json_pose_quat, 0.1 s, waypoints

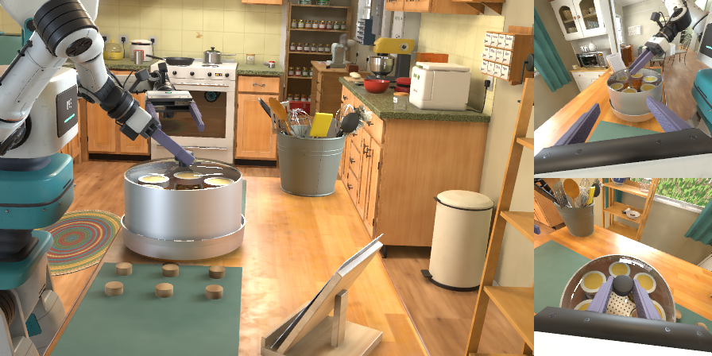R 420 -43 210, 72 25 -64, 33 -94 0, 43. L 392 228 230, 29 -89 -34, -95 -31 0, 108. Camera 496 -1515 561, 8 96 -26, 100 -7 5
{"right": {"position": [0.420, -0.043, 0.210], "rotation": [0.071, -0.893, -0.153, -0.417], "gripper": 0.043}, "left": {"position": [0.392, 0.228, 0.230], "rotation": [0.338, 0.663, -0.480, 0.464], "gripper": 0.108}}

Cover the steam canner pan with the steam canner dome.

{"right": {"position": [0.420, -0.044, 0.209], "rotation": [0.070, -0.893, -0.152, -0.417], "gripper": 0.033}, "left": {"position": [0.391, 0.227, 0.230], "rotation": [0.341, 0.660, -0.485, 0.462]}}
